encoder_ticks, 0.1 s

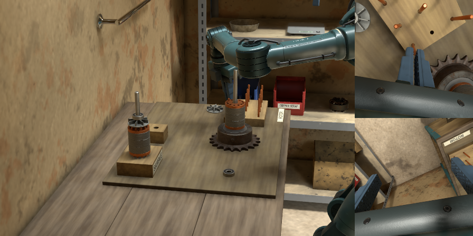R joints 147 54 -108 124 -47 98 -113, 290 -202 1194, 0 0 -100, 0 100 0, 110. L joints 80 35 -86 88 -86 83 -69, 485 122 926, -11 -19 -97, -85 52 0, 4. Torso joints 411. Base. Camera -180 1789 1579, 42 -82 -38, -89 -45 -2
3723,2663,824,3454,1517,3158,765,110,2958,2444,1070,3049,1068,2995,1259,4,411,0,0,2048

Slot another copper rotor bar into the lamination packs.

3724,2664,824,3455,1517,3158,765,110,2984,2447,1085,3058,1088,3023,1269,0,412,0,0,2048
